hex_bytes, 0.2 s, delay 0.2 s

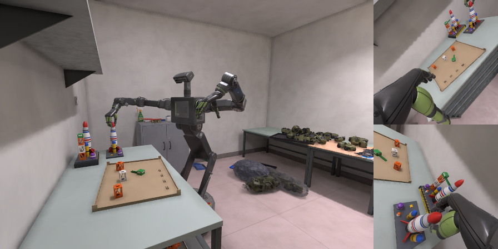R -622 217 1407, 1 100 0, -37 1 -93, 23, tips 15 27 124, 24 66 125, 6 65 126, -10 40 63, -21 39 57. L 115 95 913, -1 100 0, 99 1 16, 96, tips 15 12 123, 21 -106 124, 4 -106 125, -13 -107 122, -28 -104 102. Base. Camera 459, 0 15 99, 100 0 0

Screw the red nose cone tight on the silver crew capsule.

80A8048007FB806C58E938008008008008008008008008008017FF7DD800800800800800800800800800000800800800800800800800800800800800800800800800800800800
